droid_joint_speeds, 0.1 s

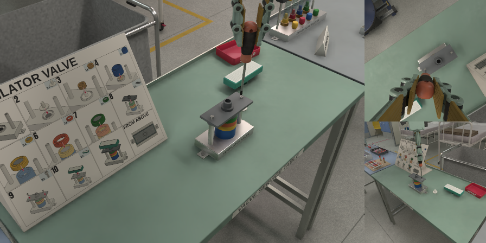R joints -25 40 76 0 64 -113, 840 376 294, 0 0 -100, 66 75 0, 31. Torso joints 156. Camera 379 1066 736, 53 -54 -66, -71 -70 0

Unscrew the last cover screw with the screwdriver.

[-0.01, -0.01, 0.01, 0.01, 0.00, 1.61, 1.00, 0.000]
